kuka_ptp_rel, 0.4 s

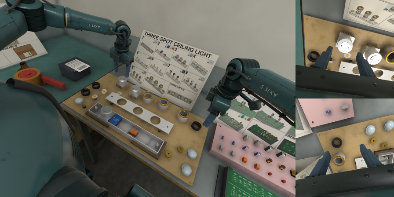R joints 111 47 -116 89 -76 80 -53, 511 -282 132, 0 -1 -100, -100 0 0, 74. L joints 101 27 -111 70 -75 79 -140, 569 177 98, -1 0 -100, 0 -100 0, 60. Torso joints 308. Base. Camera 87 -194 512, 66 28 -70, 49 -86 13

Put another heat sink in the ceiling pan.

L: PTP_REL {A1 -0.47, A2 -0.19, A3 0.17, A4 -1.17, A5 0.04, A6 -0.23, A7 -0.96}
